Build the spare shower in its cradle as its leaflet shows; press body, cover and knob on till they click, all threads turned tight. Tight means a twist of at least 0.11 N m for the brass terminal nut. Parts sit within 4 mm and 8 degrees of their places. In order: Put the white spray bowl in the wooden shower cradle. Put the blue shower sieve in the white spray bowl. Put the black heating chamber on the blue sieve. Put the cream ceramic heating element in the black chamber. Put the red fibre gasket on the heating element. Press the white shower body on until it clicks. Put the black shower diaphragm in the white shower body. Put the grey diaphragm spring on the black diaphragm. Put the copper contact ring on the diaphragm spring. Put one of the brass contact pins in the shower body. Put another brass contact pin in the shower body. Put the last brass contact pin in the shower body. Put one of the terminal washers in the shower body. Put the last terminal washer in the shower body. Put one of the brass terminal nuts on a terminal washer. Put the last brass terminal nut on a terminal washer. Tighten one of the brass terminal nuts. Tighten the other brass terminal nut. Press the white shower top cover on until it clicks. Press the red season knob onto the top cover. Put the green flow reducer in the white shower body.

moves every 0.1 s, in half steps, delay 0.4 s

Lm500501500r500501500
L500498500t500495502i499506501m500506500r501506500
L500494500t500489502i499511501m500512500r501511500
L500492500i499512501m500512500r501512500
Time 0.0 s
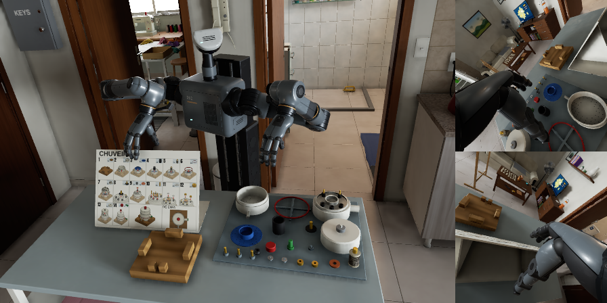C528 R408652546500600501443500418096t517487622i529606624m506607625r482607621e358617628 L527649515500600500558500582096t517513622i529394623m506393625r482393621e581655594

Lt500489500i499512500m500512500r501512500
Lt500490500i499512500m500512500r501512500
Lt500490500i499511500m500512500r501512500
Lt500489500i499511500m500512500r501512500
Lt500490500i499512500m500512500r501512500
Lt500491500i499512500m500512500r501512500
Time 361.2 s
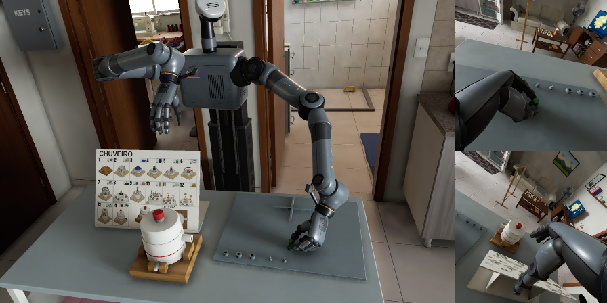C528 R441620532500600500468500405096t517487622i529606623m506607625r482607621e369585596 L538711471427567513495476597000t516464623i525440625m506456572r487460564e567628564

L500496500
L497478501
L497458503499502497500t503491497m500500497r500499498
L491450507495506496500
L482454512489512495500
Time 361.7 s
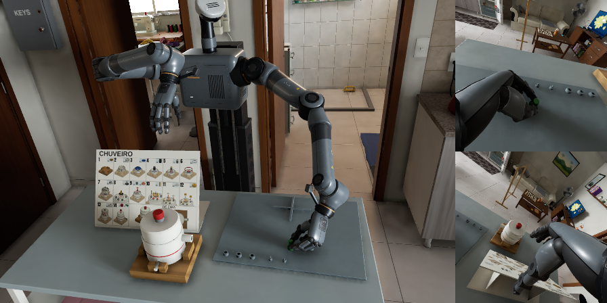C528 R441620532500600500468500405096t517487622i529606623m506607625r482607621e369585596 L538711471427567513495476597000t516464623i525440625m506456567r487460559e567628564

L479470513482518492500m500499499r500498499
L480484511476522490500
L479492513473524491500e511496511
L477494514473524491500
L477496514474524489500
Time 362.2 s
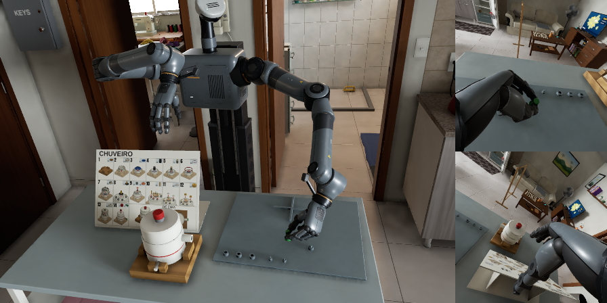C528 R441619532500600500468500405096t517487622i529606623m506607625r482607621e369585596 L536701472430571513500482598000t516464623i525440625m506456564r487459557e573620567

L474498515474524489500
L473498517474526489500
L472498516474526489500
L473498517474524489500
L473500517474524489500
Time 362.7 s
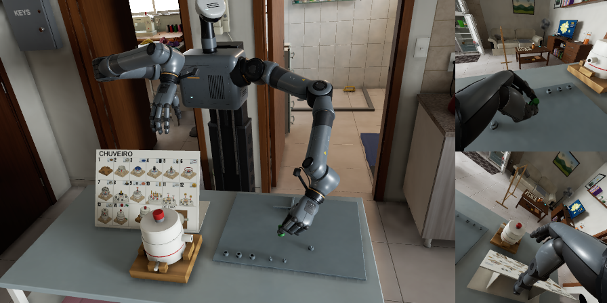C528 R441620532500600501468500405096t517487622i529606623m506607625r482607621e369585596 L530699476441580509522505598000t516464623i525440625m506455563r486457556e576619570

L474498515474524489500
L473498517473524491500
L475500518473524491500
L475500518474524489500
L473500517474524489500
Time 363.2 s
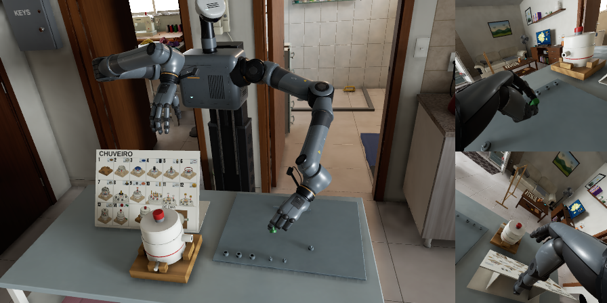C528 R441620532500600500468500405096t517487622i529606623m506607625r482607621e369585596 L523699480451587501545524586000t516464623i525440625m506455563r486457556e578621573

L473500517474524489500
L473500517474526489500
L476498516474526489500e500506504
L473500517474524489500
L473500517474524489500
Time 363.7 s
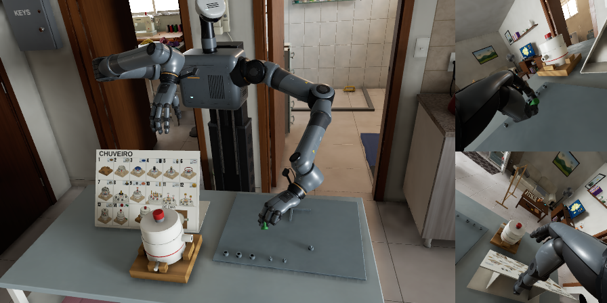C528 R441620532500600500468500405096t517487622i529606623m506607625r482607621e369585596 L516700484458590490566538565000t516464623i525440625m506455563r486457556e580625577

L475500518474524489500
L478500517474524489500
L475500518474524489500
L473502517474524489500
L473500517474524489500
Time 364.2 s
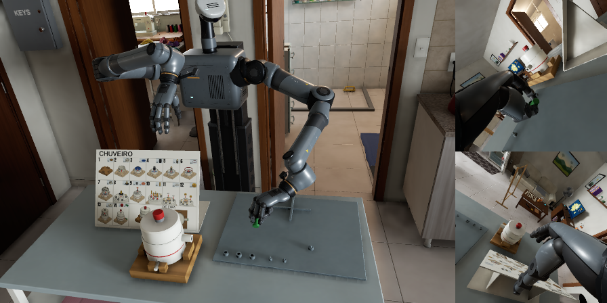C528 R441620532500600500468500405096t517487622i529606623m506607625r482607621e369585596 L510700488464590476582543537000t516464623i525440625m506455563r486457556e580628578

L475500518474524489500
L478502517474524489500
L476502516472524489500
L479502515472524489500e498502499
L481506516474524489500t504491497i499510496
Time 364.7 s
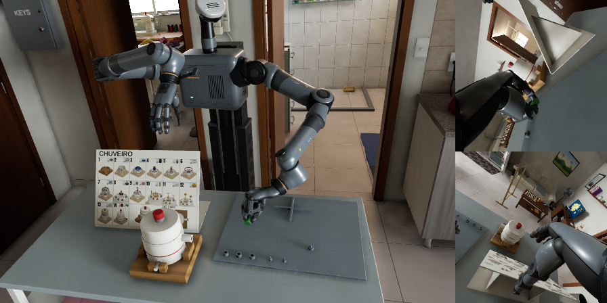C528 R441620532500600500468500405096t517487622i529606623m506607625r482607621e369585596 L502700493466585461592539503000t516464623i525440625m506455563r486457556e580632581

L484508513476524490500
L485514511478522491500
L485528509485514494500
L485542509
L491540505498500499500
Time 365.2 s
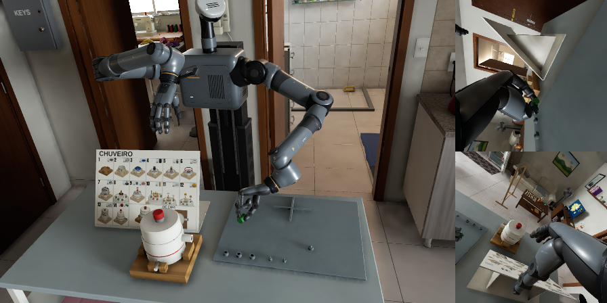C528 R441620532500600500468500405096t517487622i529606623m506607625r482607621e369585596 L497701496464578450593528476001t517465623i525441624m506455563r486457556e579633581

L497530503
L500518500
L500510500
L500504500
hold
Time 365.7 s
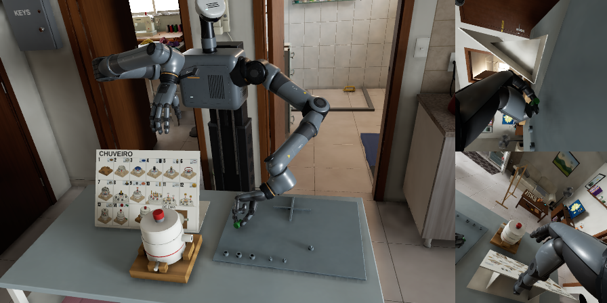C528 R441620532500600500468500405096t517487622i529606623m506607625r482607621e369585596 L494709498462575445591522466001t518465623i525441624m506455563r486457556e576639582

hold
hold
L500502500t501490497i499509497
L500506500
L500510500
hold
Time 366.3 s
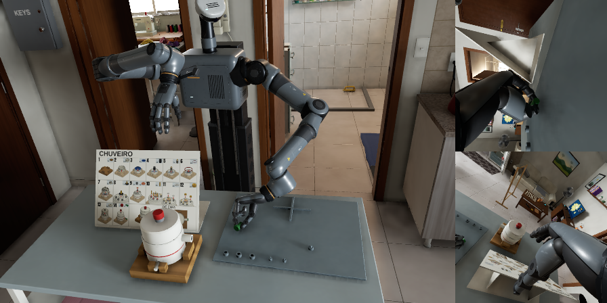C528 R441620532500600500468500405096t517487622i529606623m506607625r482607621e369585596 L494711498462575445591521466001t518465623i525441624m506455563r486457556e575641582

hold
L500498500
hold
L500500500
hold
